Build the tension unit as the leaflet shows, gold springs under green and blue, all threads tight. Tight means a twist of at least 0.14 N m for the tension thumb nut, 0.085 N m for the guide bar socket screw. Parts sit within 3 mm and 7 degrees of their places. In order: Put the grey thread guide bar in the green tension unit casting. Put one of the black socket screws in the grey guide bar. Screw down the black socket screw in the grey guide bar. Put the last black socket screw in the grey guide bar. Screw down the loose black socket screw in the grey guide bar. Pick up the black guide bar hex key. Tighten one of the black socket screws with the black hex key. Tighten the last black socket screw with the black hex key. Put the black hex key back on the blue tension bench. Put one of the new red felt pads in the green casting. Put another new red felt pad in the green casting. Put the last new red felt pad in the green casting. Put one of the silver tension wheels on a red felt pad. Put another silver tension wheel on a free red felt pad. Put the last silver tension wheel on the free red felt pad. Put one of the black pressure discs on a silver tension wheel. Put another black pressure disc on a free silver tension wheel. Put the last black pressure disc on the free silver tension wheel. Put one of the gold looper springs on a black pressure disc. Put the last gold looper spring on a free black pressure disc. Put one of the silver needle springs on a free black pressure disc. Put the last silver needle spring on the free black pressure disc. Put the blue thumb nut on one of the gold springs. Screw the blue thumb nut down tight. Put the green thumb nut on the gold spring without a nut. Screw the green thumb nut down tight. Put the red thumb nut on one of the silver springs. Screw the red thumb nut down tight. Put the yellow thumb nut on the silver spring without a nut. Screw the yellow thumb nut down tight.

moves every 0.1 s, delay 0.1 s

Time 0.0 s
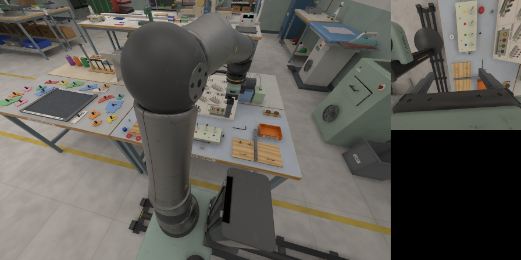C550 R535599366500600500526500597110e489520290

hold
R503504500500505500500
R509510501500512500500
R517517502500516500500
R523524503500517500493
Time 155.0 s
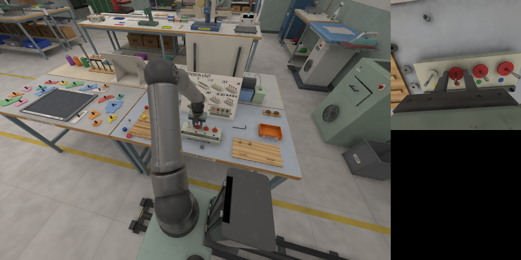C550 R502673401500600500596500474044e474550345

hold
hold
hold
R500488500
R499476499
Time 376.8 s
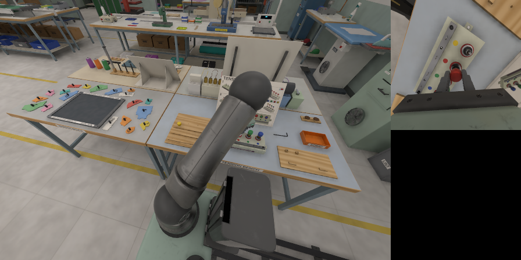C550 R569663384500600501463500593028e532550322

R500500500500502500493
R500500500500519500500
R500500500500540500500
R500500500500551501500
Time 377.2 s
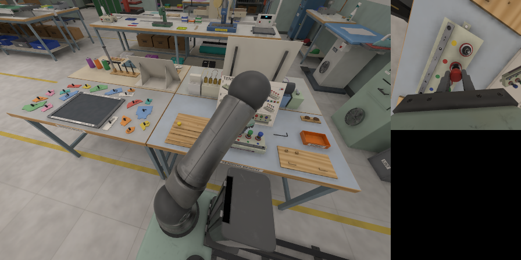C550 R569663384500600500475500597027e531549323

R500500500500554501500
R500500500500555500500
R500500500499555500500
R500500500499554500500
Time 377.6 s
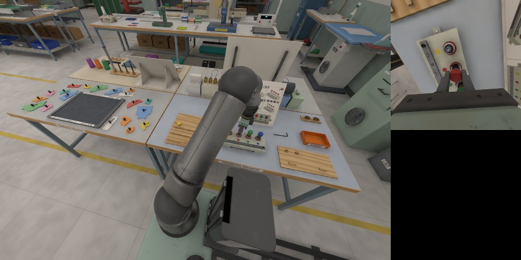C550 R569663384500600501553499585027e525549328

R500500500500554500500
R500500500500555501500
R500501500500555501500
R499501500500554500500
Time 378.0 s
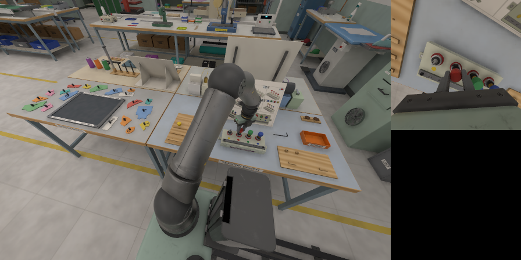C550 R569663384500600500598500518027e518549333

R499501500500554501500
R499501500500555501500
R499501500500555501500
R499501500500554501500
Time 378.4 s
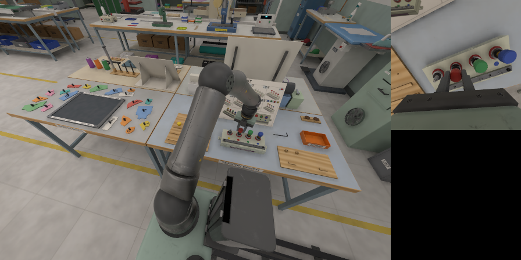C550 R569663384500600500579500439027e512551339

R499501500500554501500
R499501500500554501500
R499501500500555501500
R499501500500555500500
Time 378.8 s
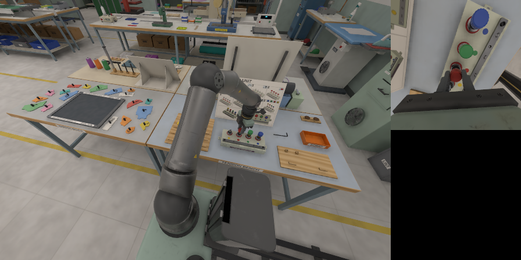C550 R569663384500600500509500400027e506554344

R499501500500555500500
R499501500500555501500
R499501500500554501500
R499501500500554500500
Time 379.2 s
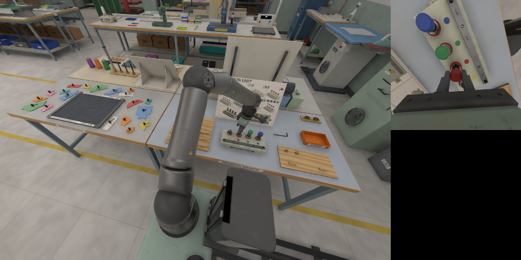C550 R569663384500600500440500420027e500559349

R499501500500555500500
R499501501500555500500
R499501501500554500500
R499501501500554500500
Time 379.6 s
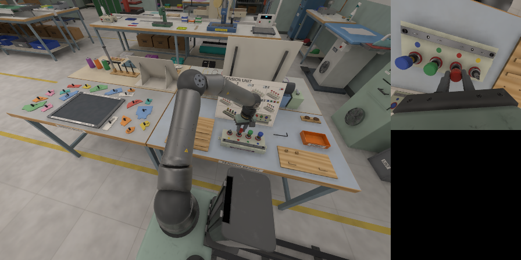C550 R569663384500600500400500491027e494564354

R499501500500553500500
R500501501500536500500
R500501500500514501500
hold
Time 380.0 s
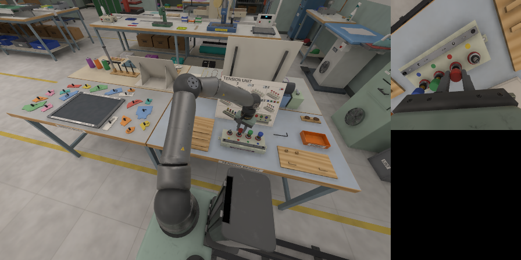C550 R569663384500600500425500567027e490569358

hold
R499501501500499500514
R499501501500499500506
R500501500
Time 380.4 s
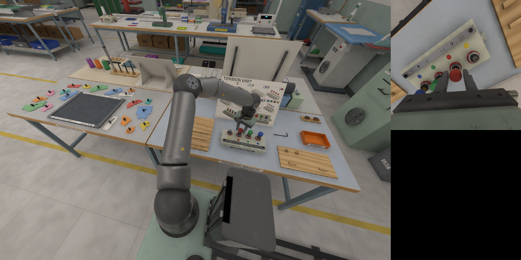C550 R569664384500600500427500568041e490569358

hold
R500500500500492500500
R500500500500471500500
R500499499500453500500
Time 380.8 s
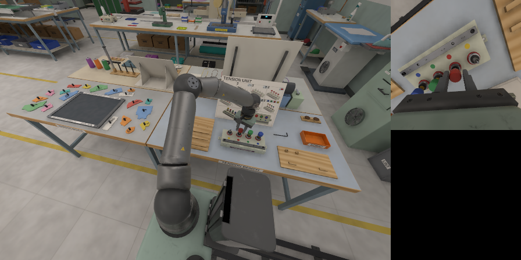C550 R569664384500600500419500559033e491569357

R501499499500446500500
R500500500500445500500
R500500501500445500500
R500500500500445500500
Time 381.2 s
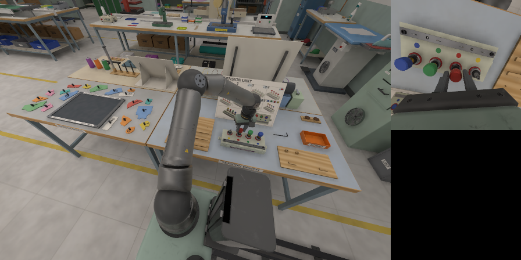C550 R569664384500600500402500482033e495563353

R500499500500446500500
R500499500500446500500
R500500500500445500500
R500500500500445500500
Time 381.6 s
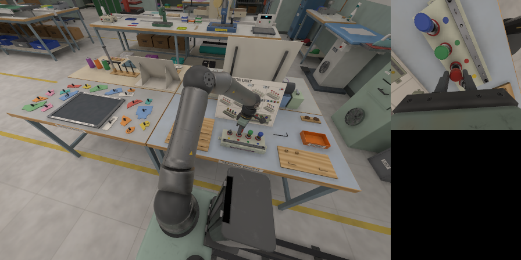C550 R569663384500600500447500415033e501558348

R500500500500446500500
R500500500500446500500
R500499500500446500500
R500499500500445500500
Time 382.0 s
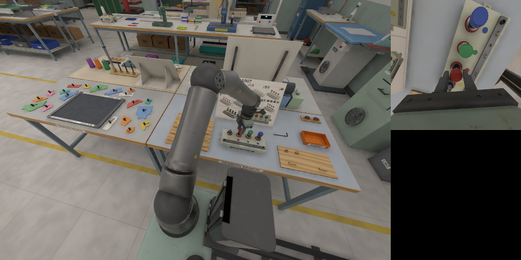C550 R569663384500600500527500404033e507554343

R500500500500445500500
R500500500500446500500
R500500500500446500500
R500500500500446500500
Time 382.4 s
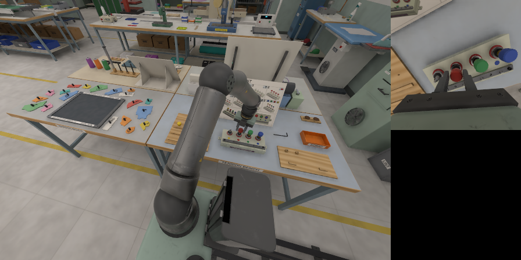C550 R569663384500600500589500455033e513551338

R500500500500446500500
R500500500500445500500
R500500500500445500500
R500500499500446500500
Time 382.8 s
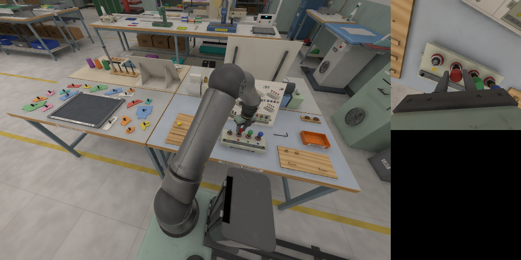C550 R569663384500600500593500536033e519549333

R500500500500446500500
R500500500500446500500
R500500500500445500500
R500500500501445500500
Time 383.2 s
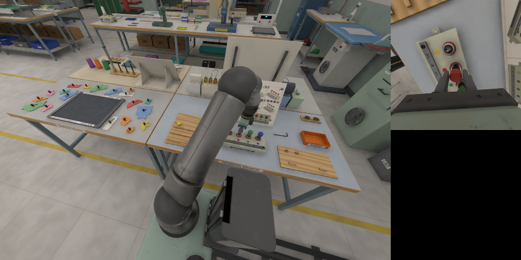C550 R569663384500600500536500593033e525549328

R500500500501446500500
R500500499500455500500
R500500500500476500500
R500500500500493500500
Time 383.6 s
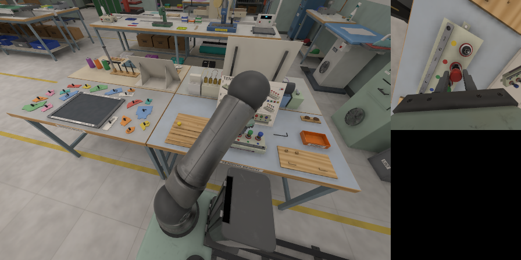C550 R569663384500600500466500594033e531550323

hold
R500500500500500500493
hold
R500500500500500500493
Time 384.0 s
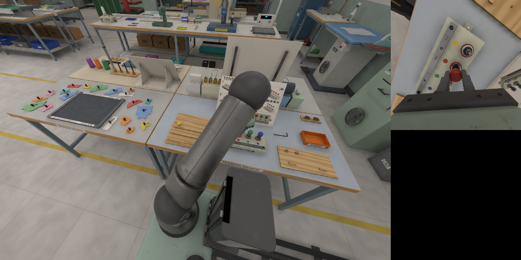C550 R569663384500600500463500593027e532550323

hold
R500500500500509500493
R500500500500530500500
R500500500500548500500
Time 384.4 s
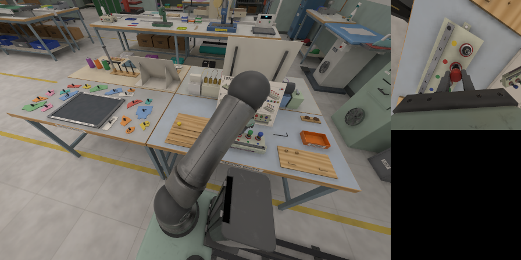C550 R569663384500600500468500595027e531550323

R500500500500554500500
R500500500500554500500
R500500500500554500500
R500500500500555500500
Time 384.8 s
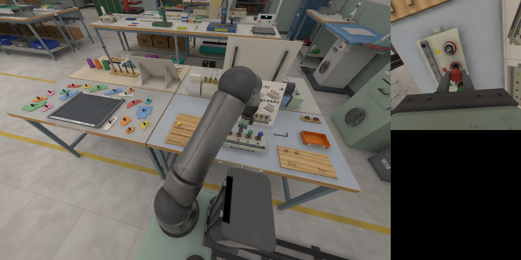C550 R569663384500600500544500590027e525549328

R500500500500555500500
R500500500500554500500
R500500500500554500500
R500500500500555500500
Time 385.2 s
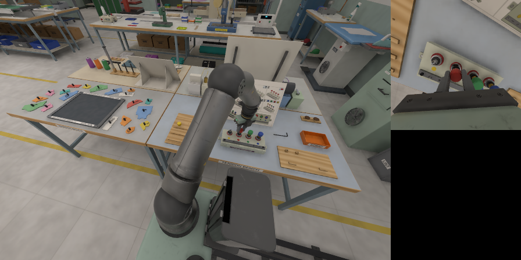C550 R569663384500600500598500518027e519549333

R499500500500554500500
R499500500500554500500
R499500500500555500500
R499500500500555501500
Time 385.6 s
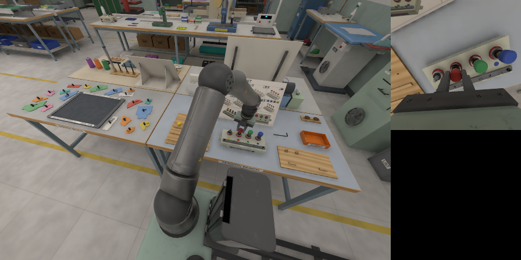C550 R569663384500600500580500439027e512551338

R499500500500554501500
R499500500500554500500
R499500500500555500500
R499500500500554501500
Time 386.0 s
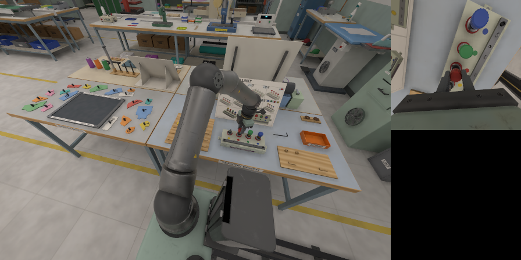C550 R569663384500600500508500400027e506554344

R499500500500554501500
R499500500500555500500
R499500500500555500500
R499500501500554501500
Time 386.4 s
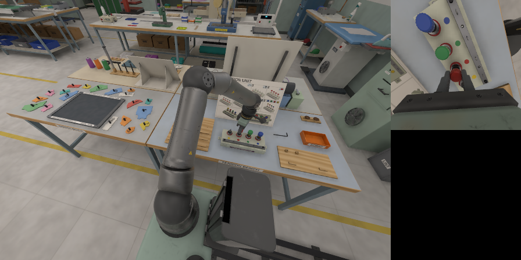C550 R569663384500600500440500420027e500558349

R499500501500554500500
R499500501500554500500
R499501501500554500500
R499501501500555500500
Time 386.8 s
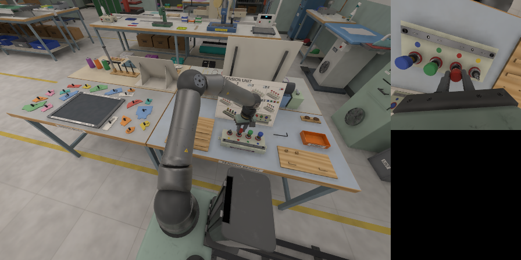C550 R569663384500600500400500501027e495563354

R499501501500555500500
R500501501500546500500
R500500501500524500500
R500500501500507500500
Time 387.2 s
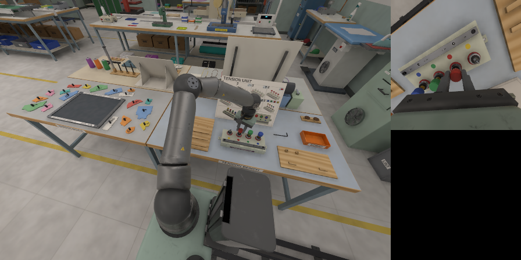C550 R569663384500600500425500567027e491569358

hold
hold
R500500501500499500514
R500500501500499500506
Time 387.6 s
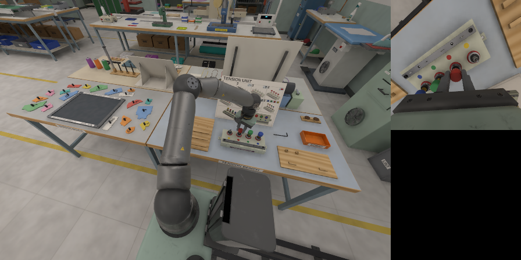C550 R569663384500600500427500569029e490569358

hold
R500501499
R500501499500491500500
R500500500500470500500
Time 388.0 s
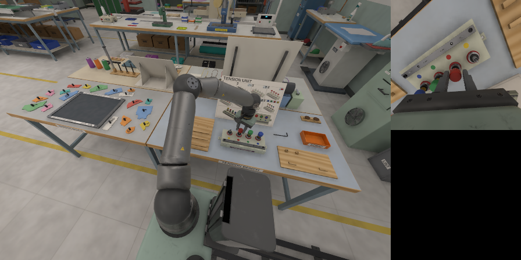C550 R569664384500600500426500567033e490569358

R501500500500453500500
R500500499500446500500
R500499500500445500500
R500499500500446500500
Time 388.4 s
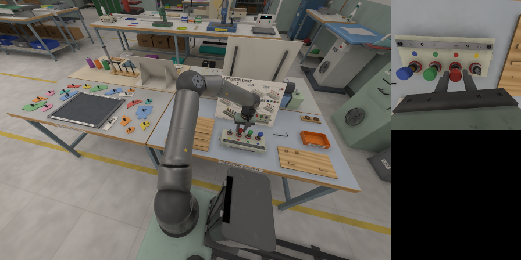C550 R569664384500600500400500503033e494565355

R500500500500446500500
R500500499500445500500
R500500500500445500500
R500500500500446500500
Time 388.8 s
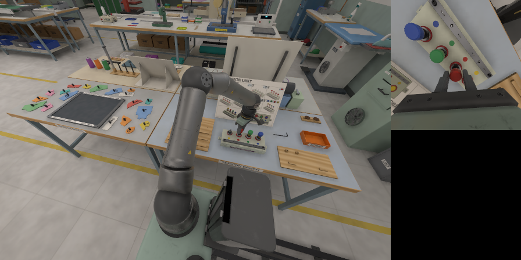C550 R569664384500600500431500428033e499559350

R500499500500446500500
R500499500500445500500
R500500500500445500500
R500500500500446500500
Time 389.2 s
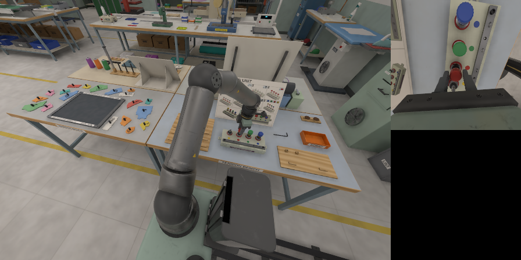C550 R569663384500600500507500400033e505554345

R500500500500446500500
R500500500500446500500
R500500500500446500500
R500500500500446500500
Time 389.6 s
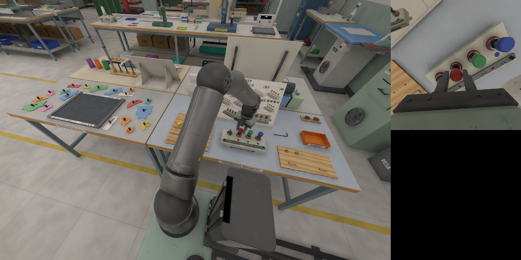C550 R569663384500600500578500438033e511551339

R500499500500445500500
R500499500500445500500
R500500500500446500500
R500500500500446500500
